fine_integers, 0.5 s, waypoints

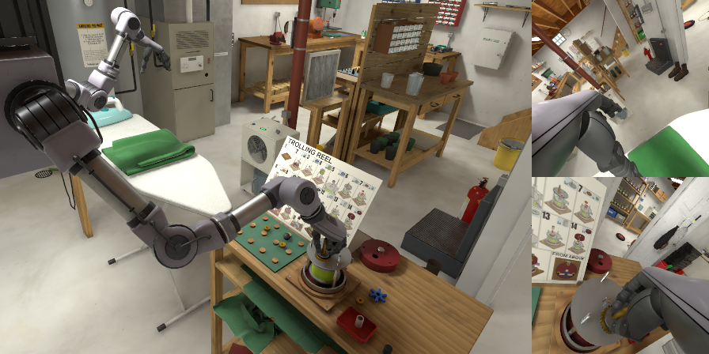R 555 -573 146, 0 1 -100, 78 -63 -1, 17, tips 14 28 125, 22 59 125, 5 62 126, -12 43 56, -28 40 51. L 592 424 415, 0 0 -100, -100 0 0, 96, tips 15 12 123, 26 -105 124, 5 -106 125, -16 -106 122, -40 -102 103. Base. Camera -110 -966 805, 61 60 -51, 73 -68 7
55484,-57259,14556,-28250,-13465,-126,1714,1420,2848,12484,2150,5907,12536,500,6216,12591,-1174,4253,5589,-2768,3985,5083,59248,42449,41550,-22213,22215,2,9600,1502,1200,12308,2592,-10543,12443,500,-10620,12530,-1612,-10637,12167,-3972,-10203,10318,0,0,0

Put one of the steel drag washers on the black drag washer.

55494,-57254,14544,-28266,-13465,-143,2575,1522,2669,12476,2255,6752,12533,500,6755,12584,-1132,4005,6604,-2733,3751,5928,59272,42446,41532,-22213,22215,0,9600,1500,1194,12310,2592,-10540,12445,500,-10616,12531,-1612,-10637,12167,-3972,-10201,10319,8,-5,2
